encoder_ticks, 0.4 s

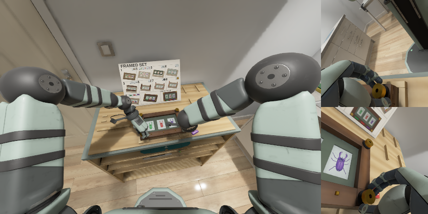R joints 135 3 35 124 50 12 39, 466 -136 916, -2 0 -100, 92 -39 -1, 26, tips 13 21 105, 19 60 105, 6 58 105, -9 36 47. L joints 129 12 13 99 -20 -51 -110, 423 105 915, -1 1 -100, 59 81 0, 26, tips 13 -19 104, 21 -56 105, 5 -58 105, -8 -36 47. Torso joints 717. Base. Head 0 47. Camera 134 2 1449, 68 0 -73, 0 -100 0
3582,2077,2448,3456,2616,2189,2493,26,13,21,105,19,60,105,6,58,105,-9,36,47,3511,2181,2202,3174,1824,1464,800,26,13,-19,104,21,-56,105,5,-58,105,-8,-36,47,717,0,0,2048,2048,2584

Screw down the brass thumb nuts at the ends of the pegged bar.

3637,2244,2248,3493,2158,2260,1757,32,13,17,104,19,61,105,6,61,105,-8,34,54,3588,2319,2229,3394,1941,1863,1103,33,13,-16,104,20,-61,105,5,-63,105,-8,-34,55,717,0,0,2048,2048,2584
